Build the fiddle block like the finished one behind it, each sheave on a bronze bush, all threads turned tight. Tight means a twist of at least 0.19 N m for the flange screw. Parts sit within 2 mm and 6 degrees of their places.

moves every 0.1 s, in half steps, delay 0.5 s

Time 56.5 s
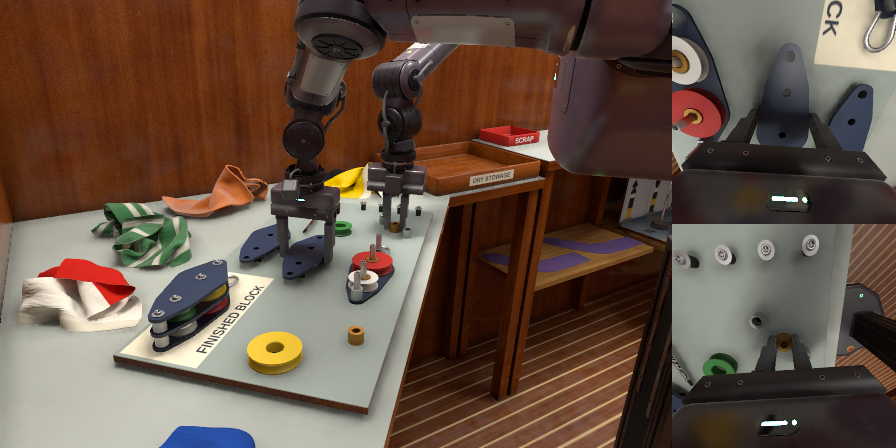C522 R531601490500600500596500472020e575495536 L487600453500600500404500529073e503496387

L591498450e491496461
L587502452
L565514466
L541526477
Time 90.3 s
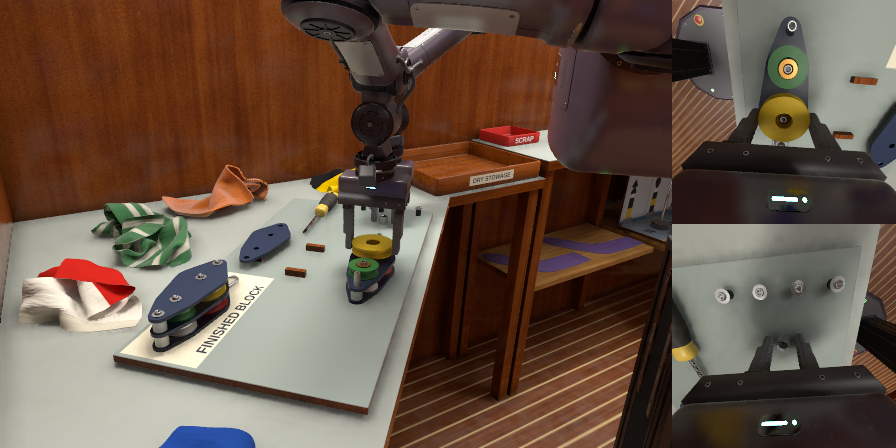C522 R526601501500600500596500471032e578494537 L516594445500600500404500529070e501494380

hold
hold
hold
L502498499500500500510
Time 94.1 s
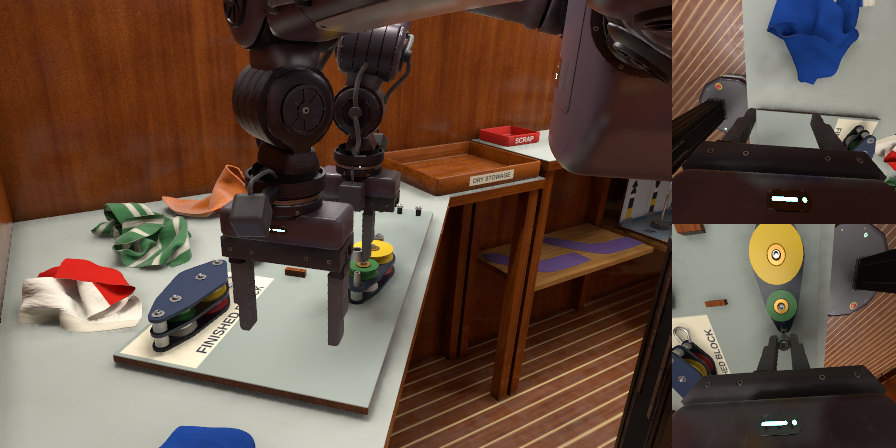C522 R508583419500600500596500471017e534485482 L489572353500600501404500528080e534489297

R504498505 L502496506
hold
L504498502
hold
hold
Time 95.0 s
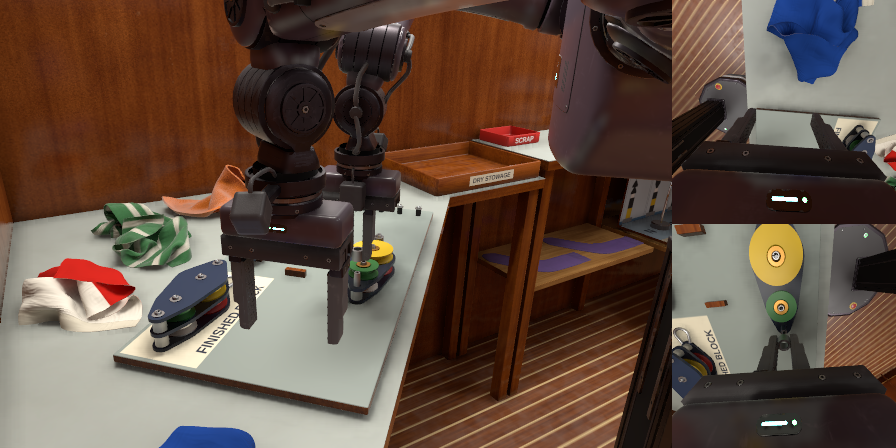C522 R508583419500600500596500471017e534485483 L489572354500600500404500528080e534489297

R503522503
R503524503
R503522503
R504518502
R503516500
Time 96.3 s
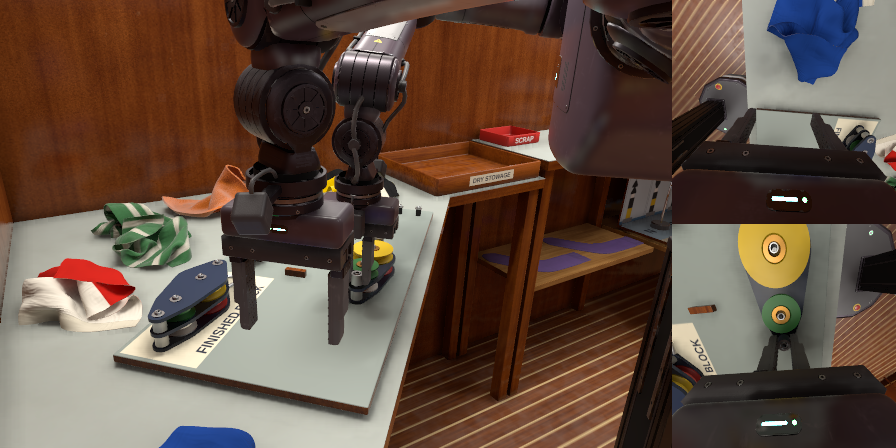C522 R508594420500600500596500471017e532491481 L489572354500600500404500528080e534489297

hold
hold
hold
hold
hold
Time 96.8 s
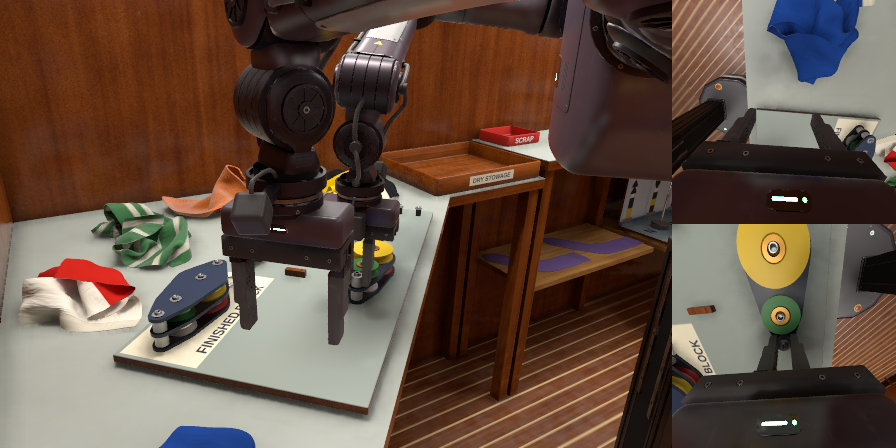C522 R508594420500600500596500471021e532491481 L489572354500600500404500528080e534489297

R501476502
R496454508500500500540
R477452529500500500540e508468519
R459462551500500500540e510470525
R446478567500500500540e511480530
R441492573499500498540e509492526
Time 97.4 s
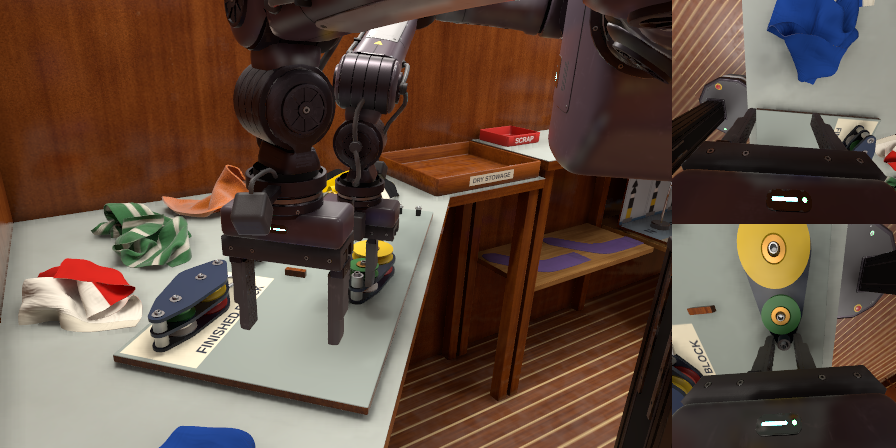C522 R508592420500600500596500471027e533490481 L489572354500600500404500528080e534489297

R440498575500500500527 L501498502
R437498574
R440498575
R440498575
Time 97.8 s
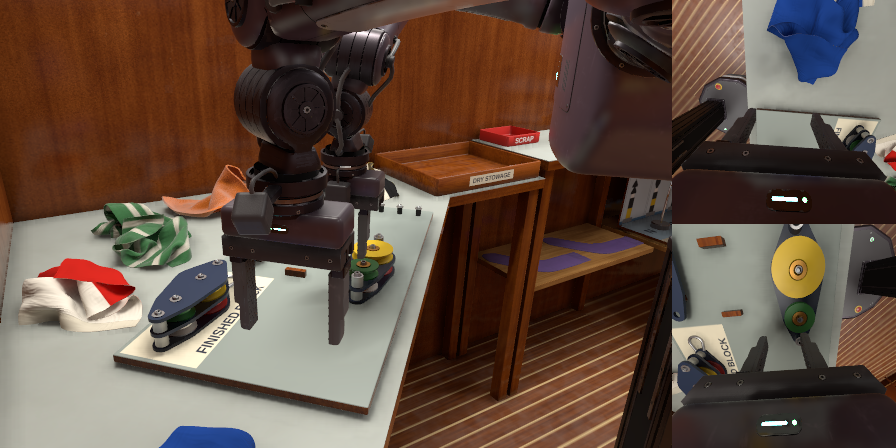C522 R500584430500600501596500471061e535484487 L489572354500600500404500528080e534489297

R440500575
R440500575
R441506571498498501500
R449516564e489520473
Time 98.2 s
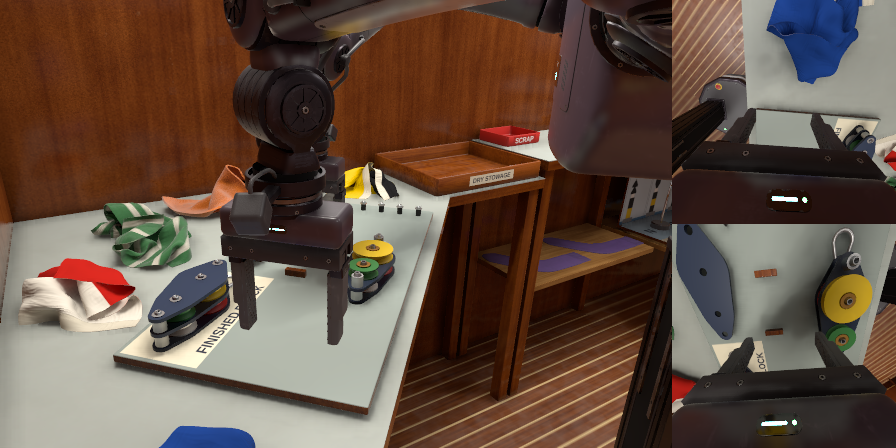C522 R485584446500600500596500471088e536484492 L489572354500600500404500528080e534489297

R468532544e488530469
R485540520501500502500e489542480
R498528507
hold
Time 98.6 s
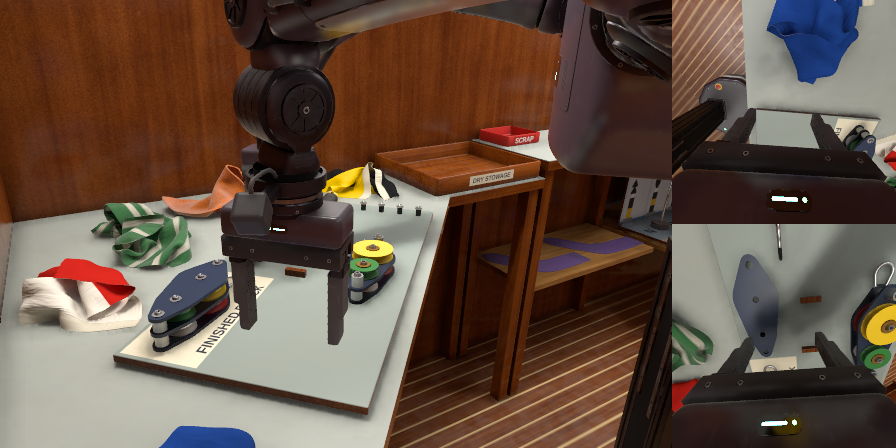C522 R471585462500600500596500472088e535486491 L489572354500600500404500528080e534489297

hold
hold
R504514502
R504532502
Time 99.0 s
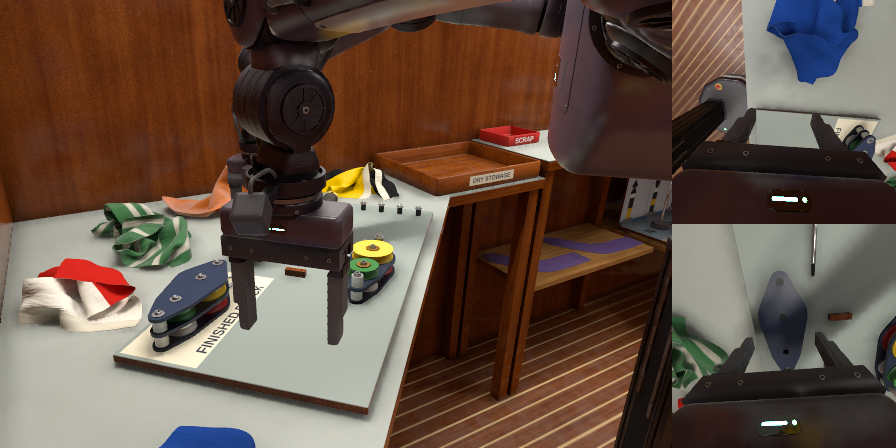C522 R466592468500600500596500472088e534492488 L489572354500600500404500528080e534489297

R504536502
R503528503e497536490
R504516502
hold
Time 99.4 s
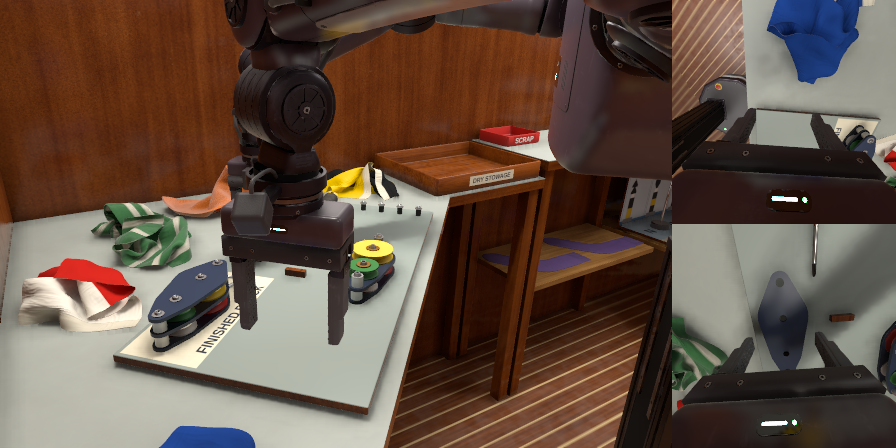C522 R466593468500600500596500472088e534493488 L489572354500600500404500528080e534489297

hold
R503496500500502500477
hold
hold
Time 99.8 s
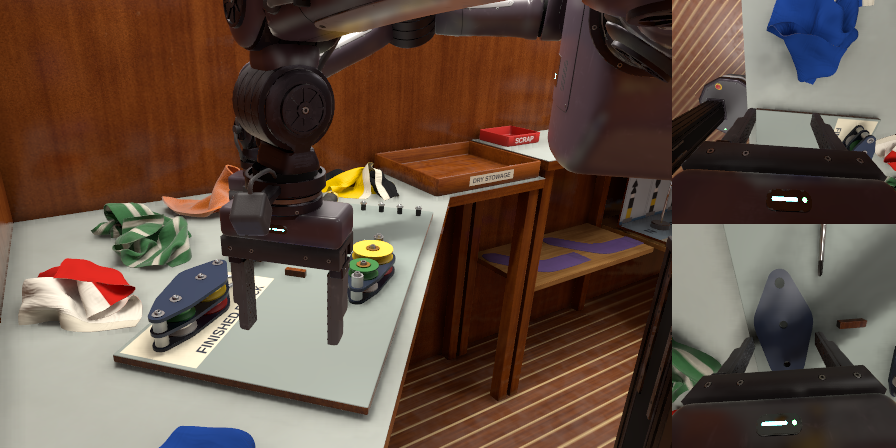C522 R466600468500600500596500472088e533499487 L489572354500600500404500528080e534489297

R504500502
hold
hold
hold
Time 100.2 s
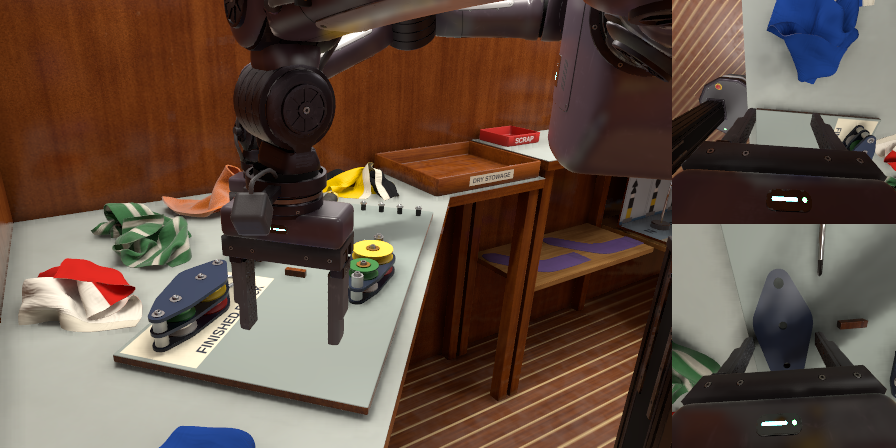C522 R466600468500600500596500471088e533499486 L489572354500600500404500528080e534489297

hold
R504500502500500500490
R504496502
R504476502
R507452499
R522434490
R544432478
R566456464
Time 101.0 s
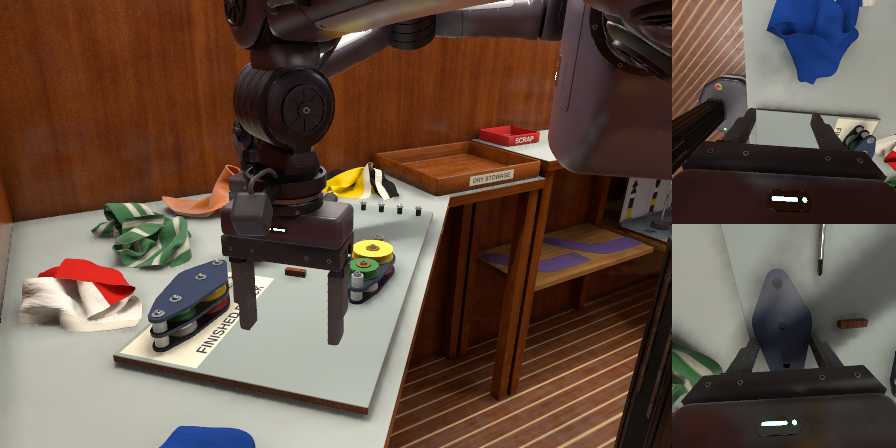C522 R466600468500600500596500471073e533499486 L489572354500600500404500528080e534489297

R583484450
R590498445e515490531
R590498445e511490520
R591498447e508498516
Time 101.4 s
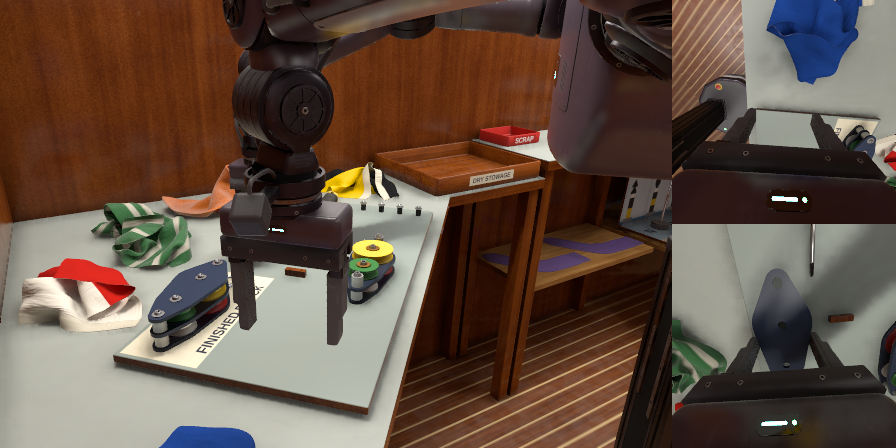C522 R469589467500600500596500471072e536490493 L489572354500600500404500528080e534489297

R592498446e505500509
R591500447
R585502449500502500500
R565512463
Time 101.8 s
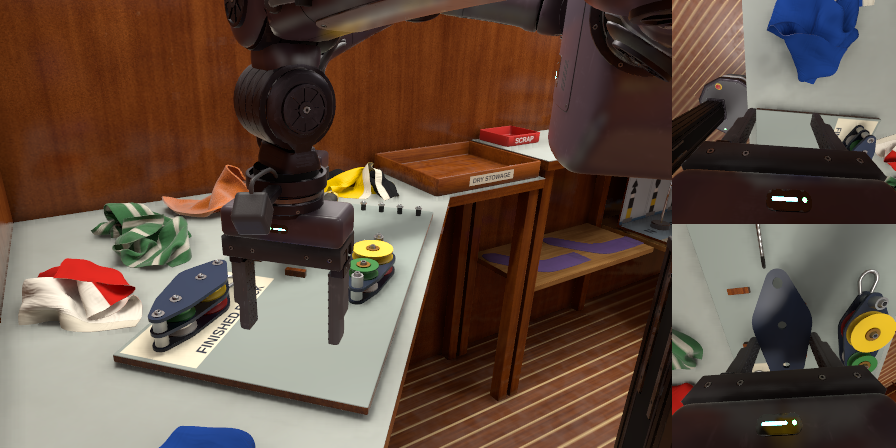C522 R487586456500600500596501471072e539487501 L489572354500600500404500528080e534489297

R542522476
R521516488
hold
hold
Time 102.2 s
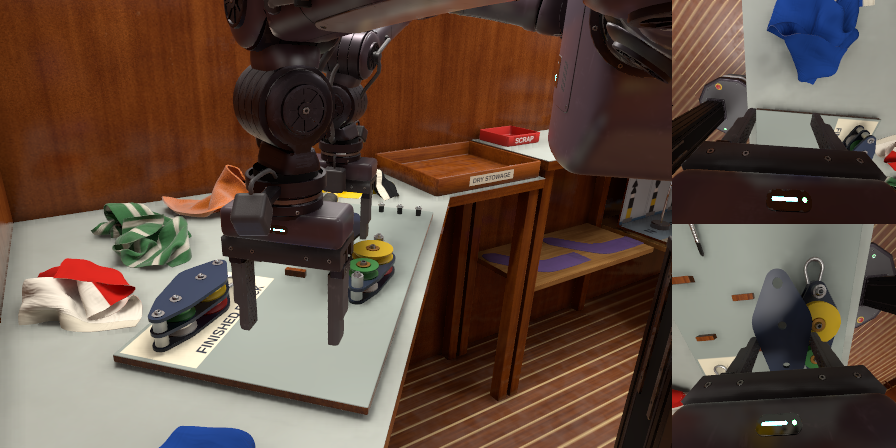C522 R507586443500600500596501471072e540488502 L489572354500600500404500528080e534489297

hold
hold
hold
hold
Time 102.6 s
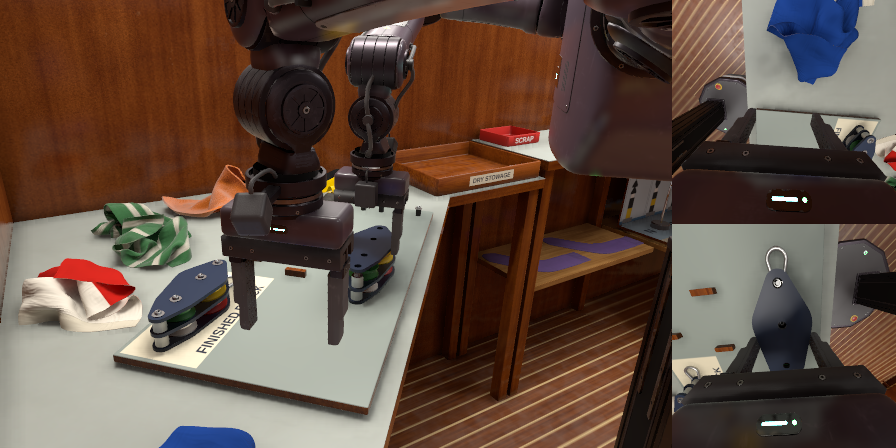C522 R514589439500600501595500470072e539490501 L489572354500600500404500528080e534489297

hold
R503500500
hold
hold
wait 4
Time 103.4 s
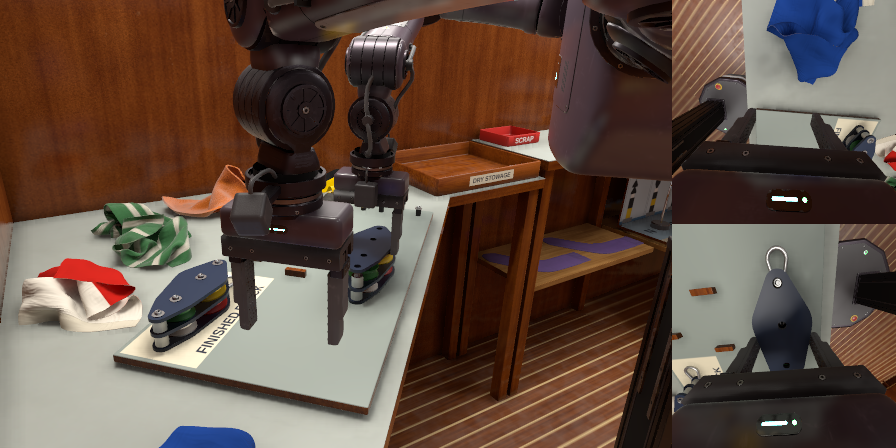C522 R514589439500600500595500470072e539490501 L489572354500600500404500528080e534489297

R503502503
R503506503497500500500
R503510503
R503510503500500500500
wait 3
R503498500500500500514
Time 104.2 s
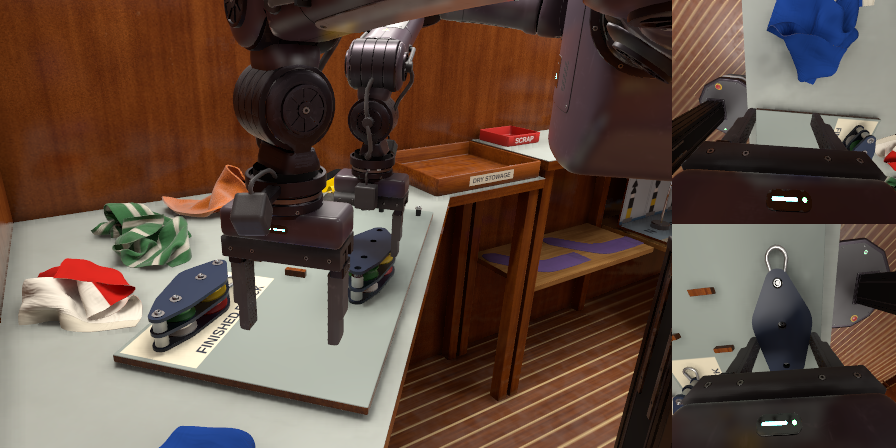C522 R514590439500600499595500470072e539491502 L489572354500600500404500528080e534489297

hold
hold
hold
hold
hold
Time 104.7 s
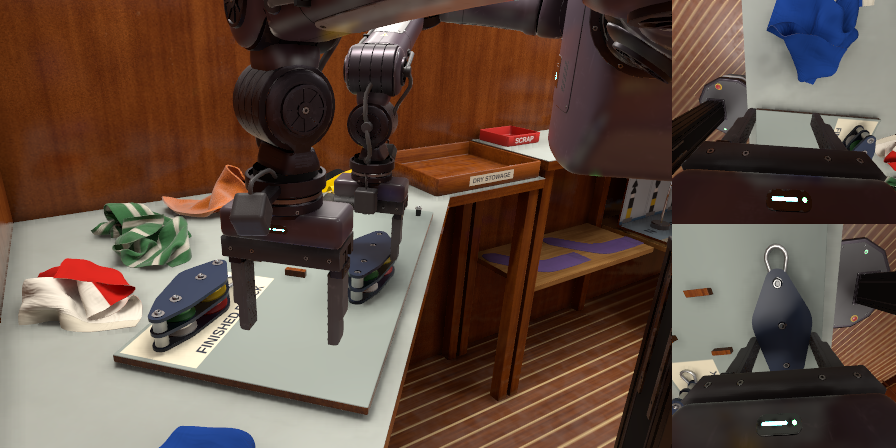C522 R514592439500600500595500470072e539492501 L489572354500600500404500528080e534489297

hold
hold
R503476507500498500500
R509454518498494501460
R523458548498484501460e531466544
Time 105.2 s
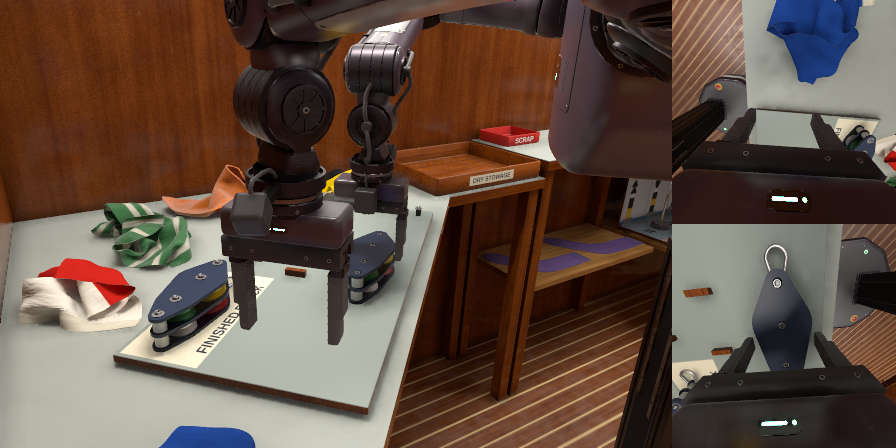C522 R514592439500600500595500470086e539492501 L489572354500600500404500528080e534489297

R535474578500474500460e545470562
R542488592500472500500e558482574
R543496597500474500500e566490575
R544500596500474500460e572492570
R543500594503474500460e577494566
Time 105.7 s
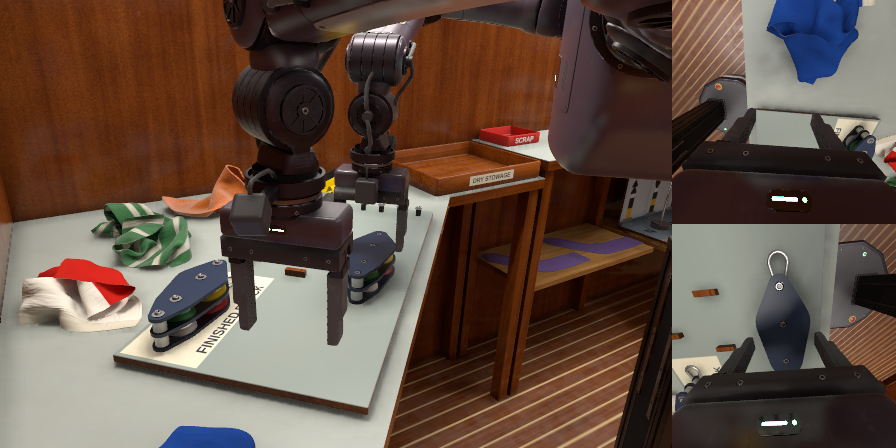C522 R515585442500600499597500474086e543487507 L489572354500600500404500528080e534489297

R543500594502474499467e582500560
R543500594500474500500e591502555
R543500597500472500500e596506548
R544500596500472500500e600512540
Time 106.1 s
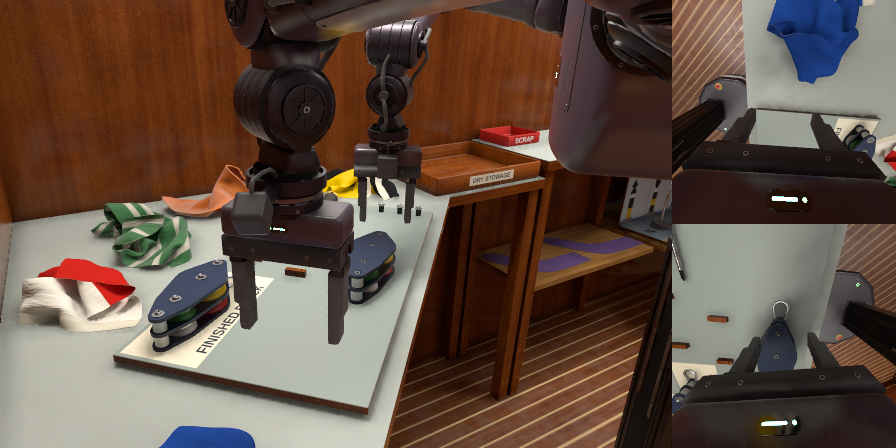C522 R524583462500600499600500494052e558483524 L489572354500600500404500528080e534489297

R544500596500474500500e605516534
R543500594503474500500
R539512589503474500500
R536526579500474500500e573542508
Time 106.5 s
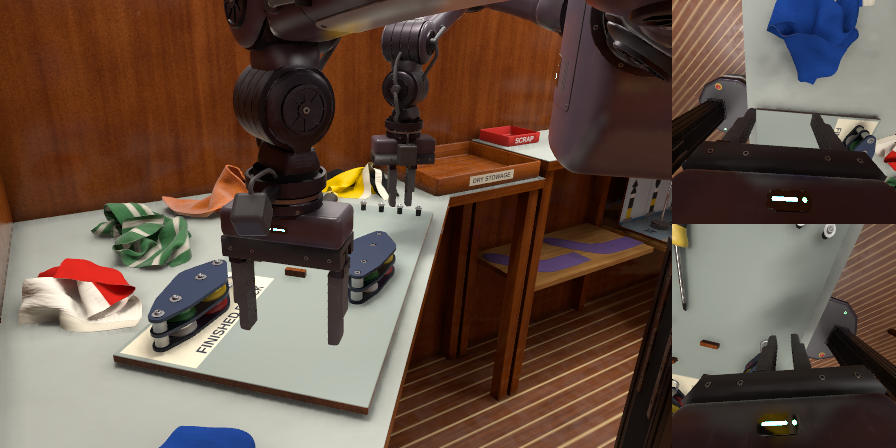C522 R533583483500600499599500515013e579484537 L489572354500600500404500528080e534489297

R523542551500482500500e539536504
R512548521502492499500e501522502
R501530504e488512502
R499508498e493504501
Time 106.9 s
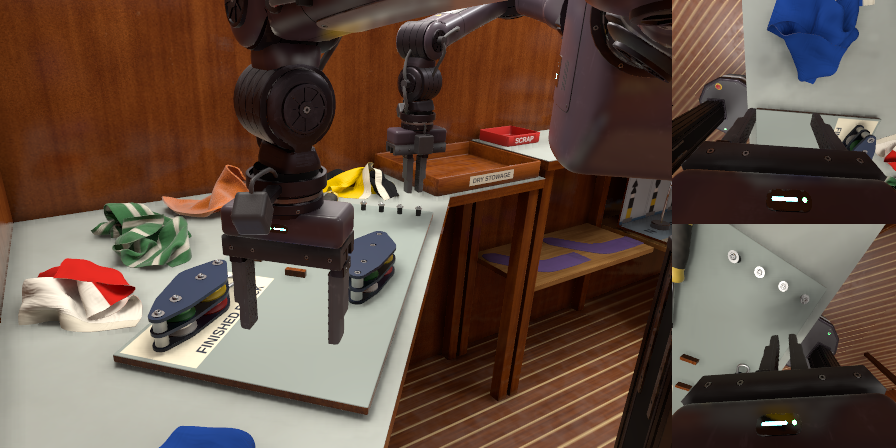C522 R543585506500600499593501537013e602489542 L489572354500600500404500528080e534489297

R502500499501500502500
hold
hold
R502498499
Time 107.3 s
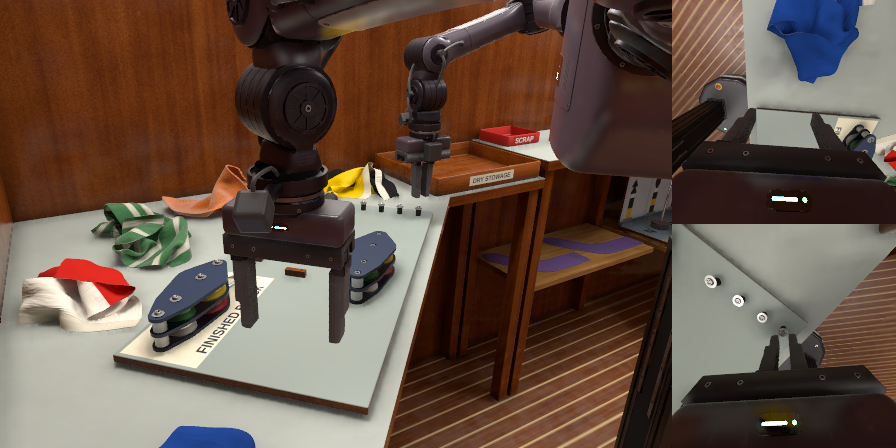C522 R547593513501600499590500545013e607495543 L489572354500600500404500528080e534489297

hold
R500498497
R500498497
hold
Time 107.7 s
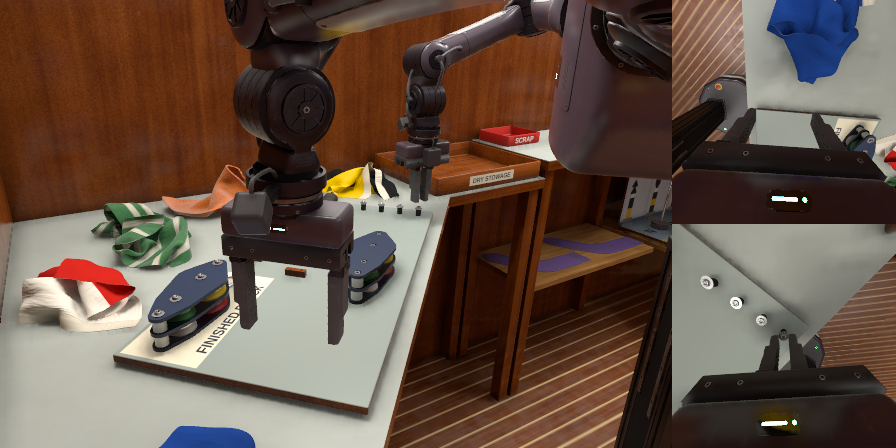C522 R546594513500600500589500545013e607496543 L489572354500600500404500528080e534489297

R502500499
hold
hold
R500508500
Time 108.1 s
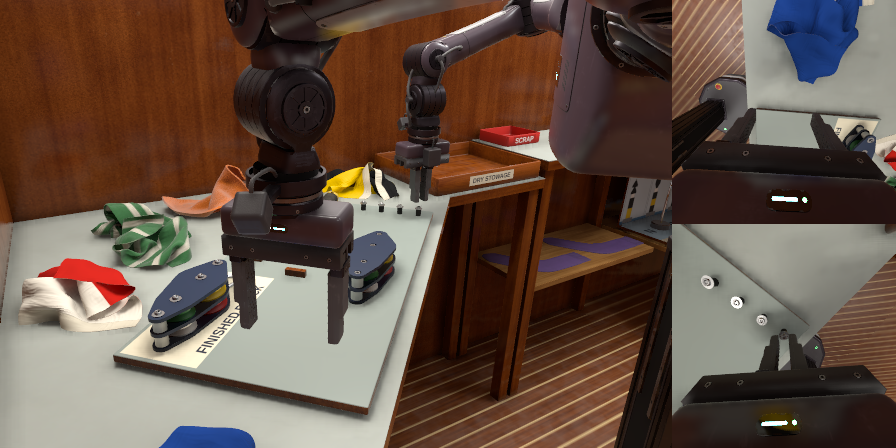C522 R546593513500600500589500545013e607495543 L489572354500600500404500528080e534489297

R500516500
R503518500
R503516500
Re497510503
R502502499
hold
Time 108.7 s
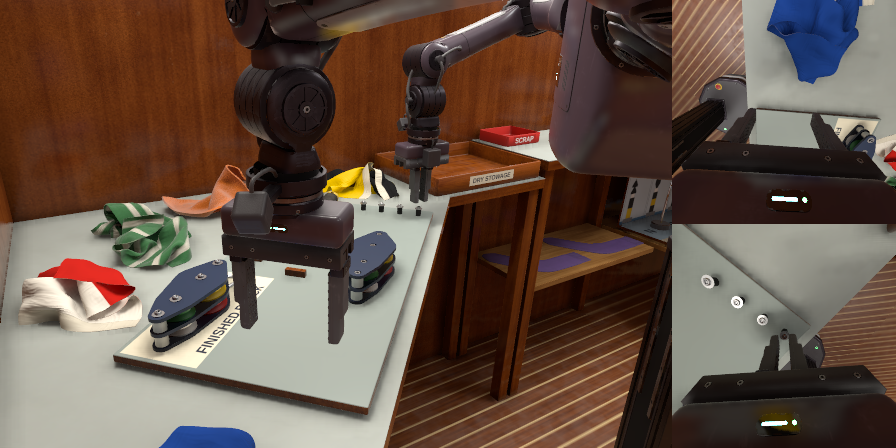C522 R546595513500600500589500545013e606496543 L489572354500600500404500528080e534489297

hold
R503498500500500500486
hold
R502500499
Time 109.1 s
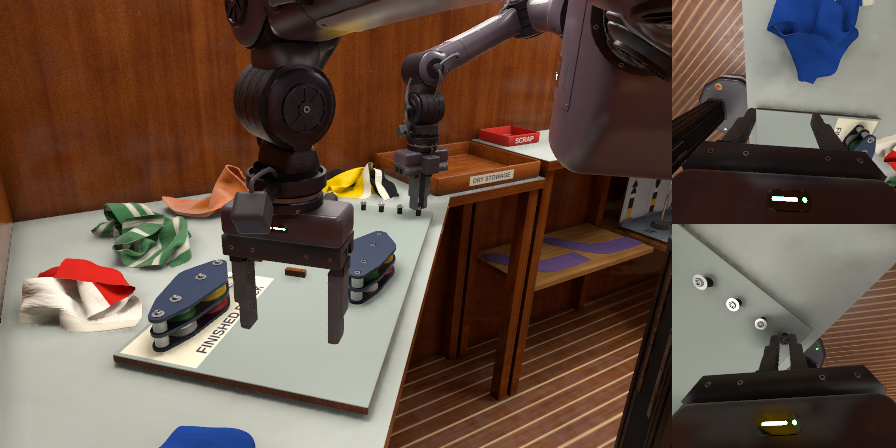C522 R546598513500600500589500545013e606497543 L489572354500600500404500528080e534489297

hold
hold
hold
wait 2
R503478500
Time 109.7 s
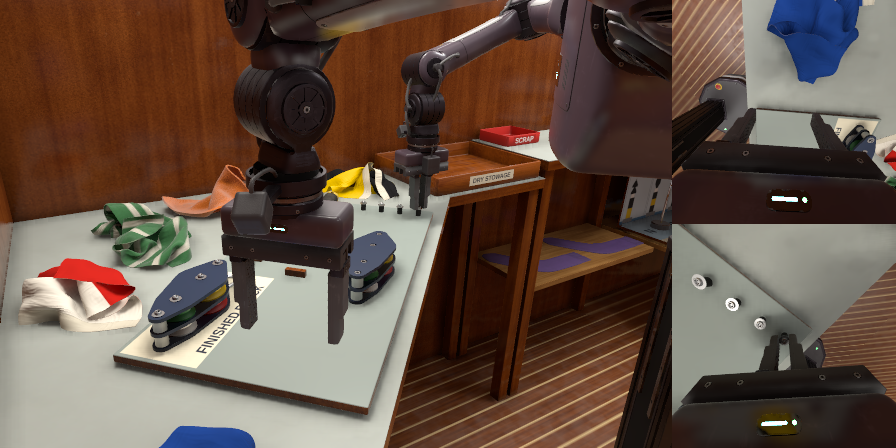C522 R546598513500600500590500545011e606497543 L489572354500600500404500528080e534489297

R500456497500498500500
R495438484500494500500
R487432464500490500500
R477454436500484500500
R466482414500482500500e407472490
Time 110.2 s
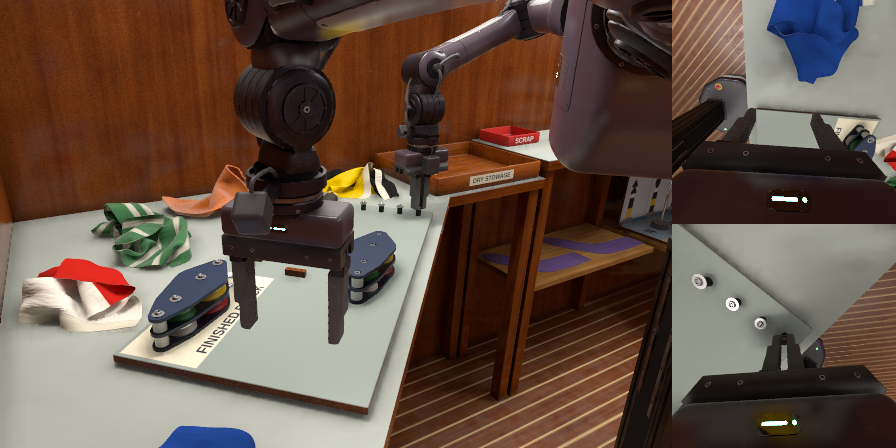C522 R546596513500600500589500545008e607497543 L489572354500600500404500528080e534489297

R462496405500480500500
R463498404500480500500
R466500404500482500500
R466498407498482501500
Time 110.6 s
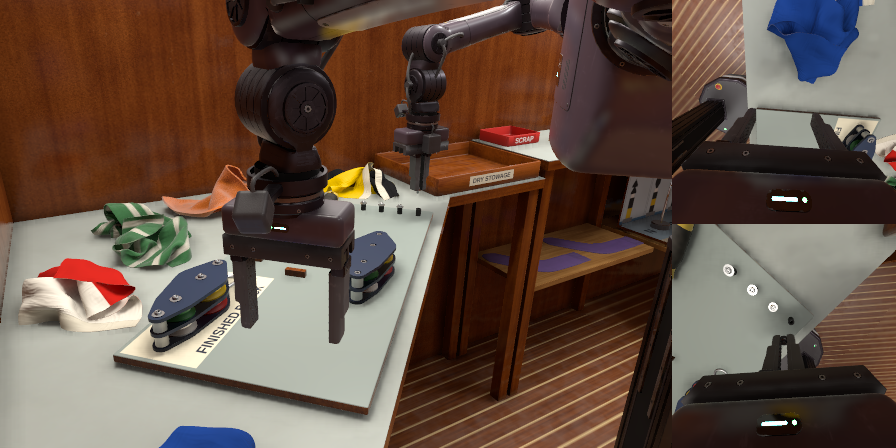C522 R543584505500600500586500551008e602494543 L490572354500600500404500528080e534489297

R464498405498480501500e402490446
R464498405498480501500e404486436
R463498407500482500500e408474425
R464498405500482500500e416478419
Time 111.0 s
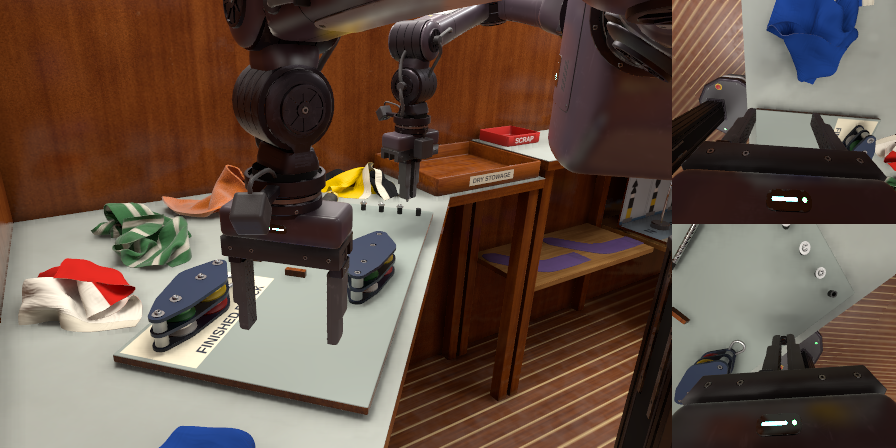C522 R534583484500600501577500564008e578490537 L489572354500600500404500528080e534489297

R464500405498482501500e428492417
R466500407498482501500
R464498408498480501500
R466498407500480500500
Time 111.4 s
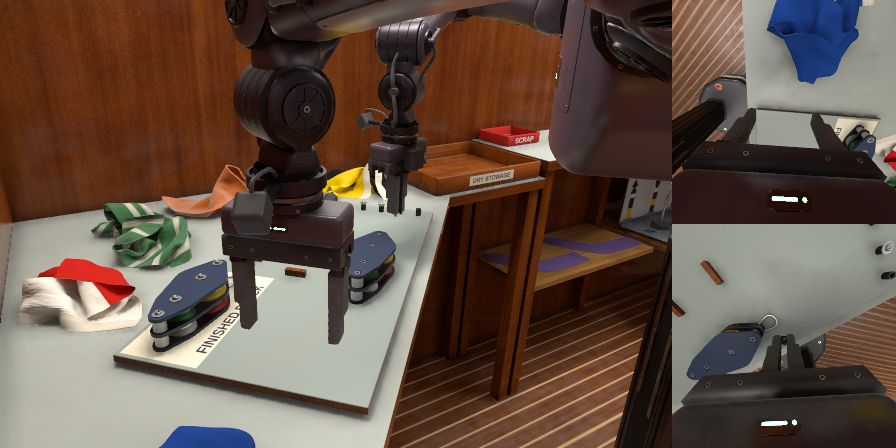C522 R526583463500600500567500574008e556486523 L489572354500600500404500528080e534489297

R464498408498482501500
R468500413498484501500
R475506431498484501500
R482510453498486501500
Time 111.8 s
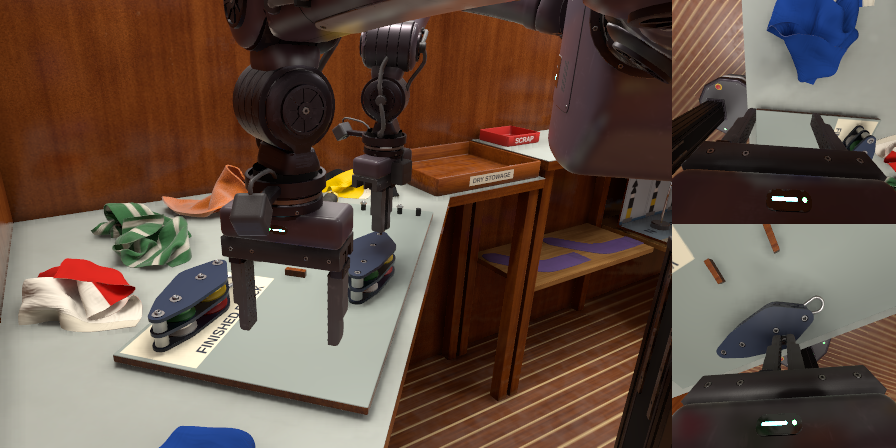C522 R517583441500600500555500583008e542485505 L489572354500600500404500528080e534489297

R492508478498492501500
hold
hold
hold
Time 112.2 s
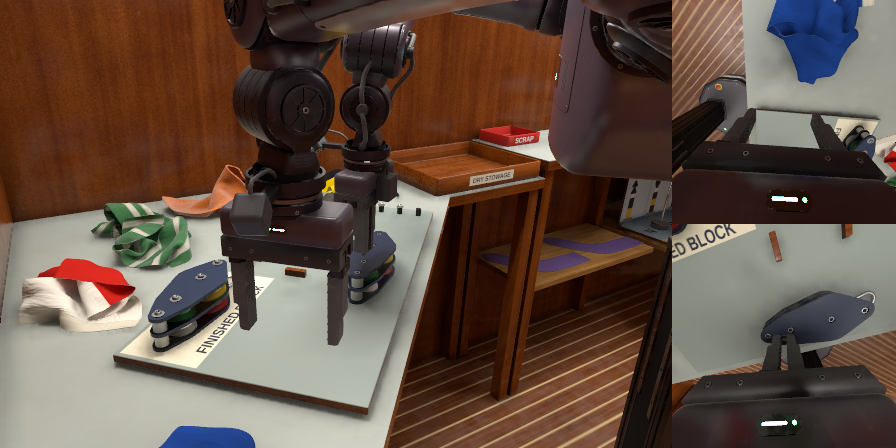C522 R510584422500600500544500590008e534487487 L489572354500600500404500528080e534489297

hold
hold
hold
R503500503
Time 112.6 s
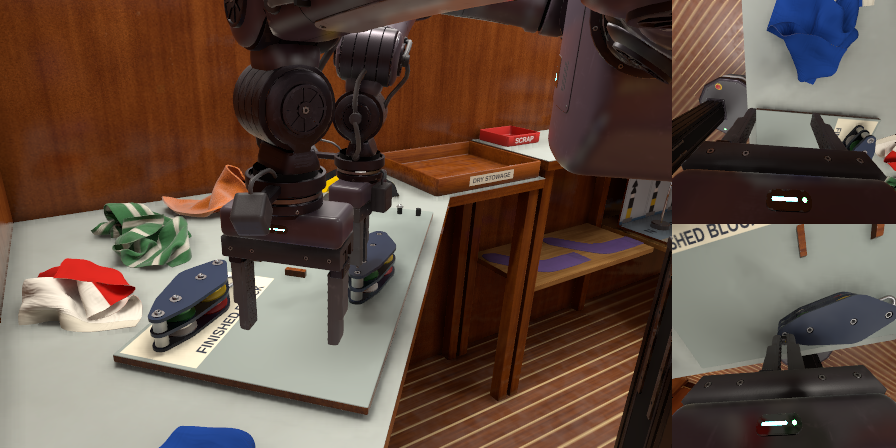C522 R508585419500600499541501591008e533488484 L489572354500600500404500528080e534489297

hold
R503498503
hold
hold
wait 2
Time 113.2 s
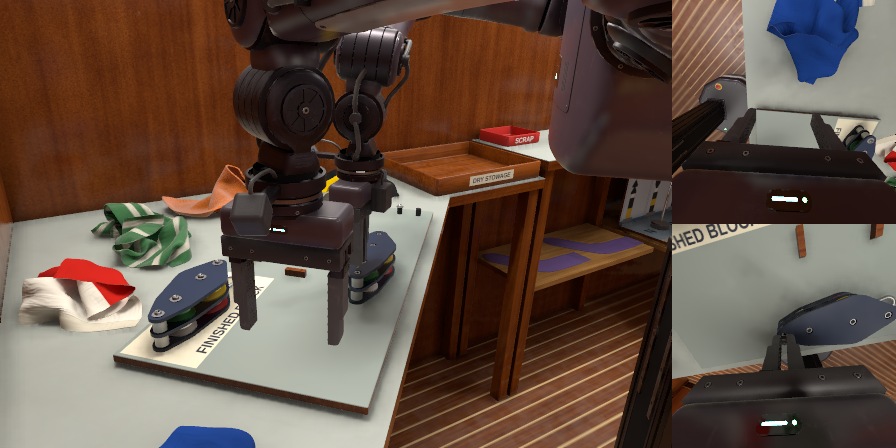C522 R508585420500600499541501591008e533488484 L489572354500600500404500528080e534489297

hold
R503508500
R503516500
R504516502
R504512502
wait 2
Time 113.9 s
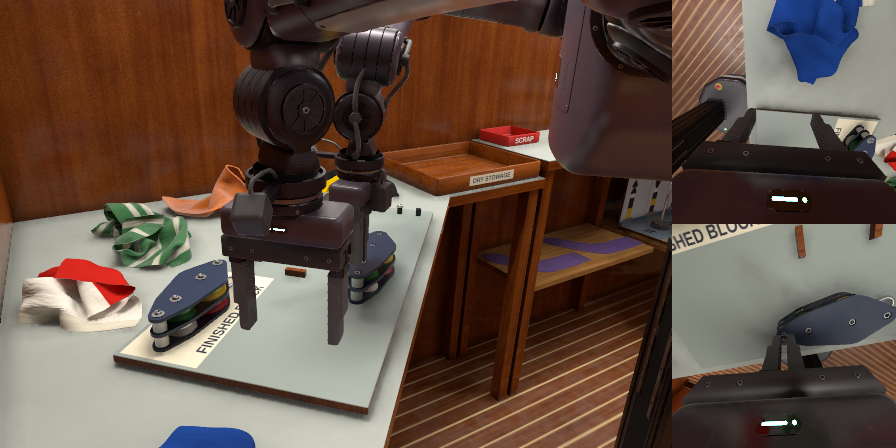C522 R508586420500600499541501591008e533488484 L489572354500600500404500528080e534489297

R501502502
hold
R501502502500508500500e499498496
R501502502500550500500e499508498
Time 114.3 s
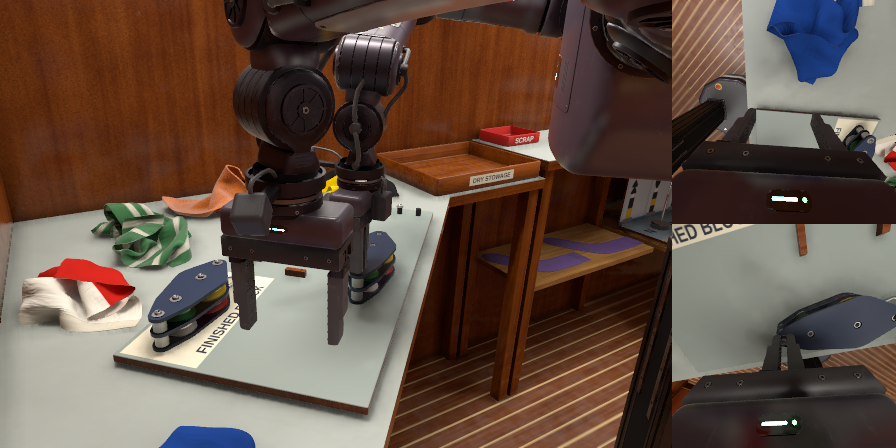C522 R508588420500600499541501591008e533490483 L489572354500600500404500528080e534489297

R501502502500594500500e499508498
R501500502500614500500e499510498
R501500502500618500500e499504496
R501500502500618500500e499502496
R501500502500618500500e499502496
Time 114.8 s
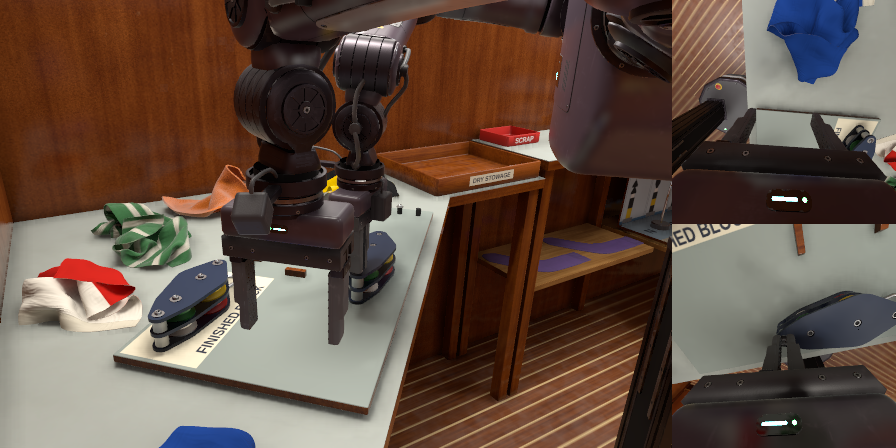C522 R508588420500600499555501584008e533490483 L489572354500600500404500528080e533489297

R501500502500618500500e499498496
R501498502500618500500e499504496
R501498502500618500500e499502496
R503498500499618498500e500508503
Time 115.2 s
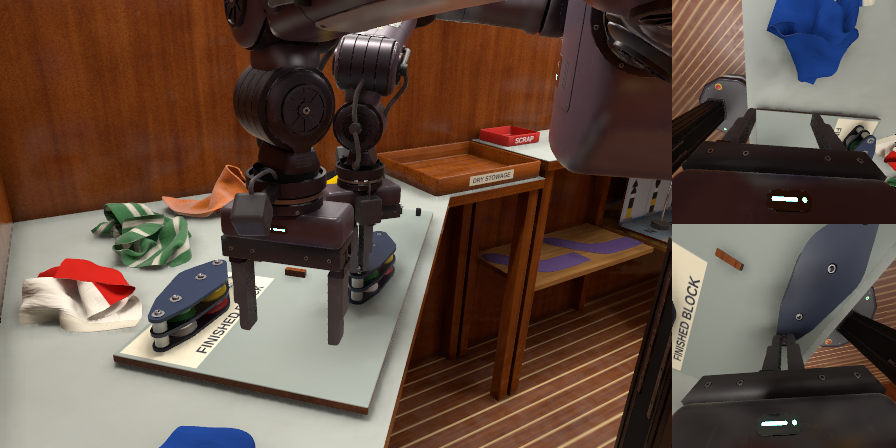C522 R508589420500600500599500511008e533491484 L489572354500600500404500528080e534489297

R503498500499616498500
R503498500500608500514e498522501
R503498500500568500500
R503498500498524501500
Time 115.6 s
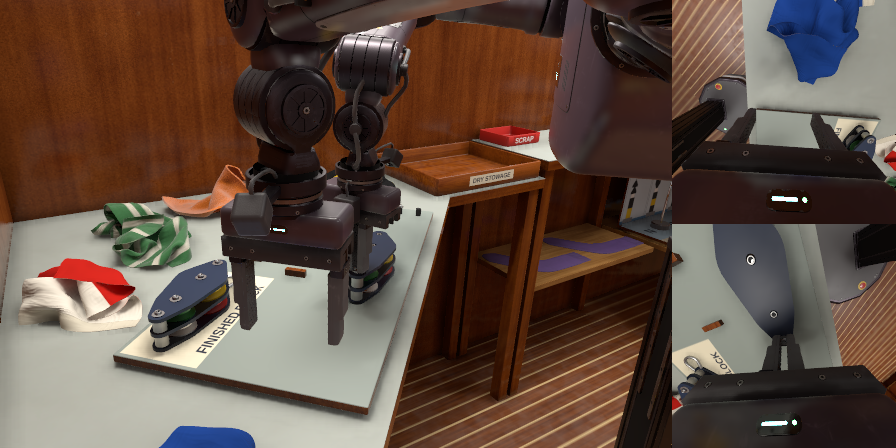C522 R508589420500600500570500429008e533491483 L489572354500600500404500528080e534489297

hold
hold
hold
hold
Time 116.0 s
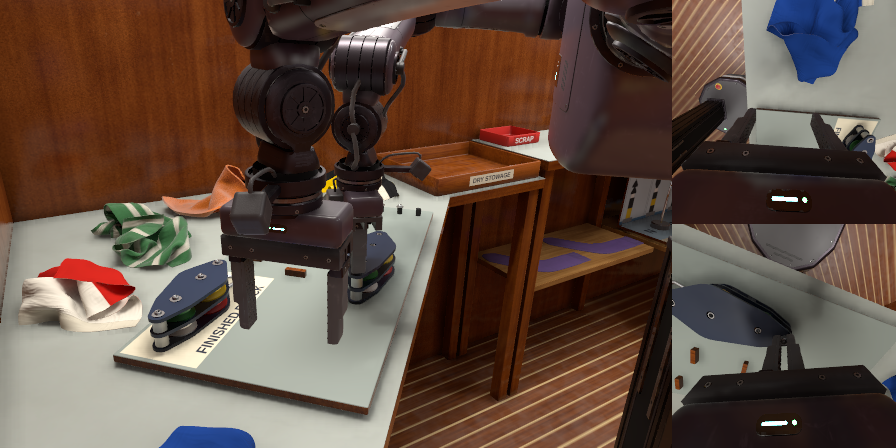C522 R508589420500600500505500400008e533494484 L489572354500600500404500528080e534489297

hold
R504498502500450500500e500480490
R504498502500400500500
R501498502500384500500
R501498502500384500500e500468482
R504498502500382500500
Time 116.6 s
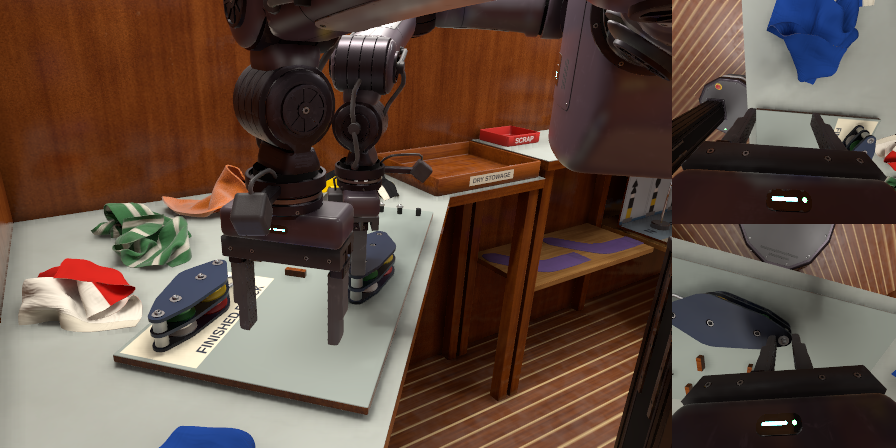C522 R508588420500600500503500400022e533495485 L489572354500600500404500528080e533489297

R504498502500382500500e504462479
R501500502498384501500
R501498502498384501500
R504498502501384502500e506462472
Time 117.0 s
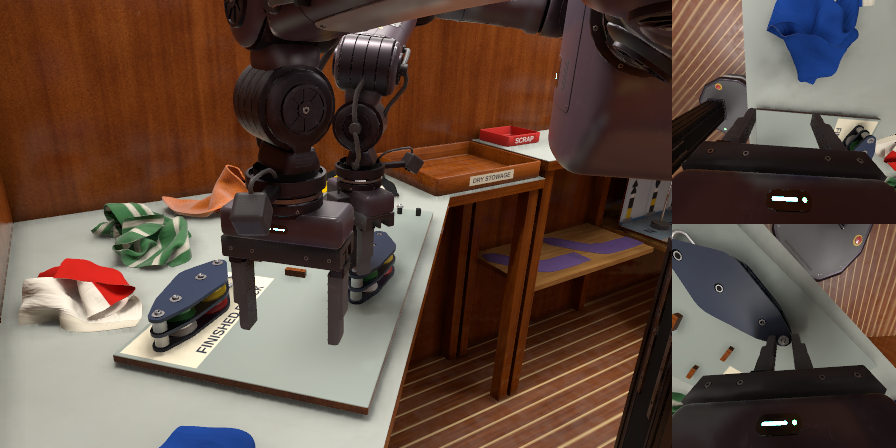C522 R508588420500600500567500426022e533487482 L489572354500600500404500528080e534489297

R503498500501384502500
R503498500500382500500
R503500500500384500500
R501498502498384501500e506484485
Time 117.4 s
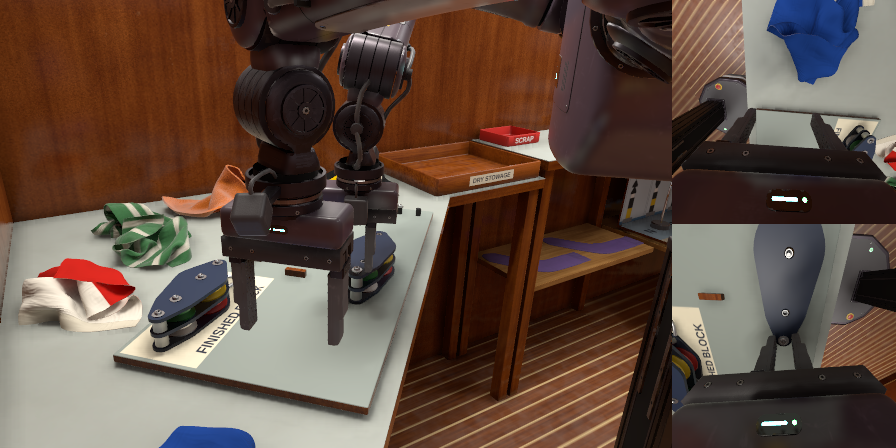C522 R508589420500600499600500507022e534479479 L489572354500600500404500528080e534489297

R501498502498382501500e502498496
R503498503500384500500e498506501
R503498500500384500500e497506500
R503500500500382500500e497504497
